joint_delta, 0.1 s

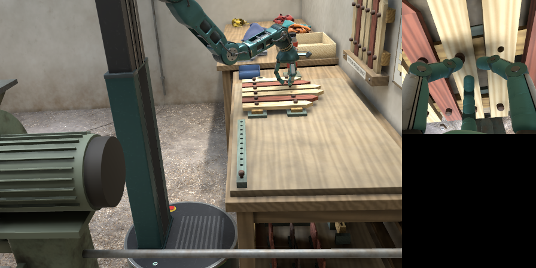R joints -35 32 73 11 -66 164, 513 329 856, 0 1 -100, -64 -77 -1, 26, tips 0 -20 151, 19 11 152, -19 11 153. Torso joints 687. Base. Camera 347 -1400 1401, -13 90 -42, 99 11 -9

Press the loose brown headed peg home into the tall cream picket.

R500500456503536491502t500497501i500500500m500500500 B500500500
